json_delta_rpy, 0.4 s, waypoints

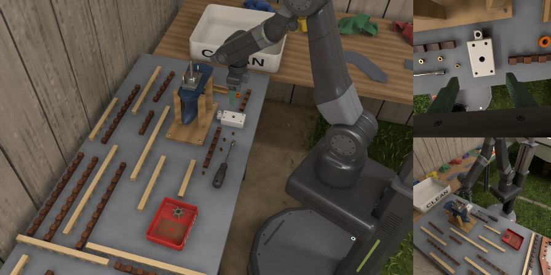R 508 -43 144, -1 0 -100, 36 -93 0, 69. Base. Camera -104 866 1115, 43 -52 -74, -77 -64 0

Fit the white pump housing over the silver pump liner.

{"arm": {"position": {"x": 1.6, "y": 0.9, "z": -119.2}, "rotation": {"roll": 0.3, "pitch": -0.2, "yaw": 3.0}}}
